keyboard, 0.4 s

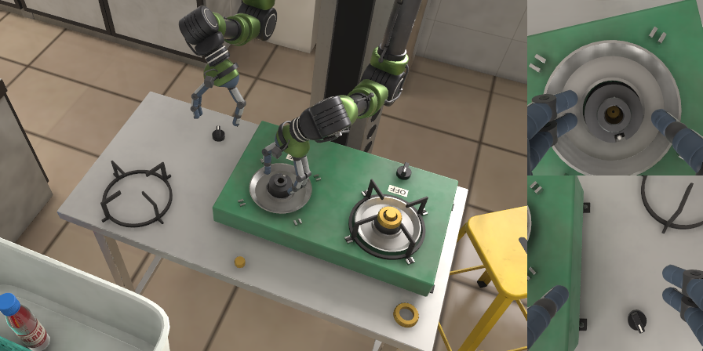R -109 1039 1003, -13 91 -40, -96 0 29, 87, tips 0 -53 145, 12 52 147, -12 52 147. L 56 1085 836, -22 94 -25, -75 0 66, 68, tips 0 43 145, 12 -43 147, -12 -43 146. Base. Camera 1211, 1 79 61, 100 -1 0

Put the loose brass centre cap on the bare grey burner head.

L> a42 r1 s72 i4 q7 l3 x17 thumb 0 -1 0 index 0 1 0 middle 0 1 0
